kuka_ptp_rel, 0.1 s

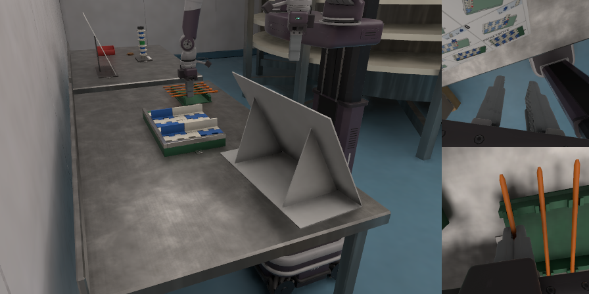R joints 17 60 33 75 -1 11 -16, 424 -302 46, -1 0 -100, 0 -100 0, 5. L joints 19 14 4 148 2 15 130, 269 257 312, -1 -1 -100, -49 -87 1, 30. Torso joints 911. Base. Camera 857 1133 520, -34 -83 -44, -93 38 0

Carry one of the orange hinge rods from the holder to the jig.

R: PTP_REL {A1 -0.49, A2 -3.27, A3 0.23, A4 2.46, A5 0.05, A6 0.58, A7 0.44}
R: GRIP(0.0)
